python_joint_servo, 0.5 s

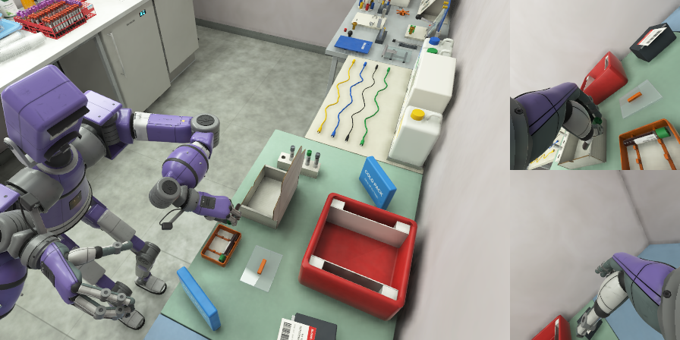R joints 113 57 -34 128 -130 93 -59, 529 -205 424, 72 58 -39, 65 -76 8, 96, tips 15 -12 123, 21 106 124, 4 106 125, -13 107 122. L joints 113 32 -81 119 30 -115 81, 543 125 130, 22 33 -92, -92 -23 -31, 11, tips 15 -34 124, 23 -60 125, 6 -60 125, -10 -43 56. Torso joints 376. Base. Camera 839 -338 993, -27 59 -76, 91 42 0
right.servo_j([1.969, 0.997, -0.585, 2.232, -2.265, 1.620, -1.034])
right.gripper.move(0.096)
right.move_thumb(0.015, -0.012, 0.123)
right.move_index(0.021, 0.106, 0.124)
right.move_middle(0.004, 0.106, 0.125)
right.move_ring(-0.013, 0.107, 0.122)
left.servo_j([1.969, 0.558, -1.422, 2.085, 0.524, -2.016, 1.410])
left.gripper.move(0.011)
left.move_thumb(0.015, -0.034, 0.124)
left.move_index(0.023, -0.060, 0.125)
left.move_middle(0.006, -0.060, 0.125)
left.move_ring(-0.010, -0.043, 0.056)
torso.move(0.376)
base.move(0.000, 0.000, 0.000)

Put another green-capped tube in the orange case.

right.servo_j([1.967, 0.997, -0.585, 2.234, -2.266, 1.618, -1.033])
left.servo_j([2.092, 0.313, -1.703, 1.941, 0.689, -1.923, 1.422])
left.gripper.move(0.000)
left.move_thumb(0.016, -0.050, 0.119)
left.move_index(0.023, -0.052, 0.123)
left.move_middle(0.006, -0.052, 0.122)
